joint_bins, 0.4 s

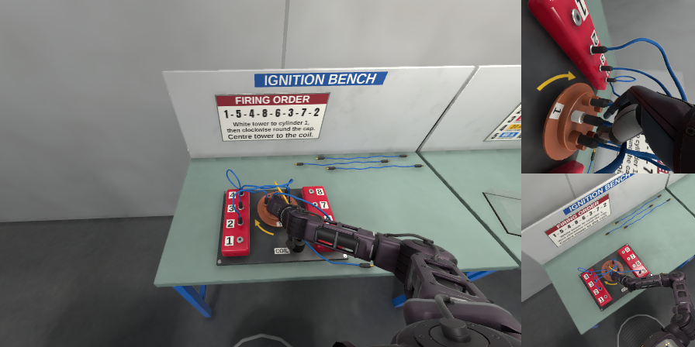R joints 30 45 -63 102 -5 -47 12, 527 -181 956, 54 -46 -71, 65 76 0, 8, tips 13 25 104, 13 54 105, 5 37 62, -8 34 55, -18 33 50. Torso joints 845. Base. Camera 129 -20 1568, 68 -15 -72, -22 -98 0

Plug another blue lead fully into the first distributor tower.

127 127 128 124 126 131 129 0 128 131 128 128 124 128 128 128 128 128 128 128 128 128 128 128 128 128 128
